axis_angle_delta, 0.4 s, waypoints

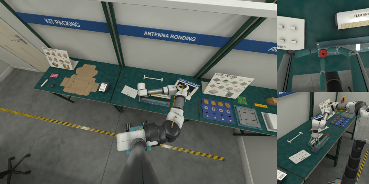R 446 -110 61, 0 0 -100, -84 -54 0, 34, tips 0 -24 200, 20 12 200, -20 12 199. Base. Camera 39 -17 1158, 41 -6 -91, -16 -99 0

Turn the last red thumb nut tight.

position: 0.0 0.0 0.0; rotation: 0.00 0.00 1.00 15.5; gripper: 3.1; thumb: 0.0 0.3 0.0; index: -0.3 -0.2 0.0; middle: 0.2 -0.1 0.0
base: 0.0 0.0 0.0
